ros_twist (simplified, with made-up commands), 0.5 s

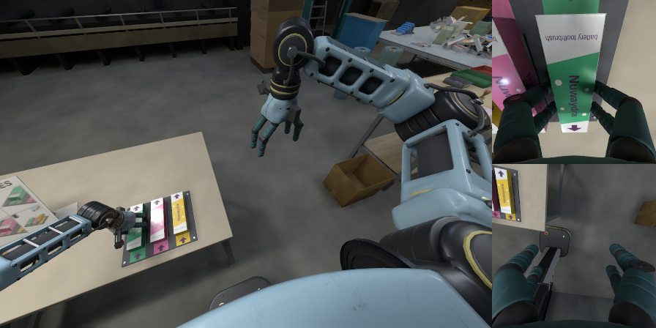R 416 -218 1259, 0 0 -100, 18 -98 0, 101, tips 18 -58 131, 19 59 131, -19 59 131, -19 -58 131. L 505 319 881, 22 0 -98, 3 100 1, 46, tips 19 30 131, 19 -32 131, -19 -31 131, -19 31 131. Base. Head -20 50. Camera 127 -26 1566, 60 -22 -77, -34 -94 0

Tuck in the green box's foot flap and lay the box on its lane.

right_twist: {linear: {x: 0.000, y: 0.000, z: 0.000}, angular: {x: 0.00, y: 0.00, z: 0.00}}
right_gripper: {position: 0.101}
right_thumb: {thumb_x: 0.000, thumb_y: 0.000, thumb_z: 0.000}
right_index: {index_x: 0.000, index_y: 0.000, index_z: 0.000}
right_middle: {middle_x: 0.000, middle_y: 0.000, middle_z: 0.000}
right_ring: {ring_x: 0.000, ring_y: 0.000, ring_z: 0.000}
left_twist: {linear: {x: 0.000, y: 0.000, z: 0.000}, angular: {x: 0.00, y: 0.00, z: 0.00}}
left_gripper: {position: 0.060}
left_thumb: {thumb_x: 0.000, thumb_y: 0.032, thumb_z: 0.003}
left_index: {index_x: -0.002, index_y: -0.038, index_z: 0.005}
left_middle: {middle_x: -0.002, middle_y: -0.039, middle_z: 0.006}
left_ring: {ring_x: -0.002, ring_y: 0.037, ring_z: 0.005}
cmd_vel: {linear: {x: 0.000, y: 0.000}, angular: {z: 0.000}}
head: {pan: 0.00, tilt: 0.00}
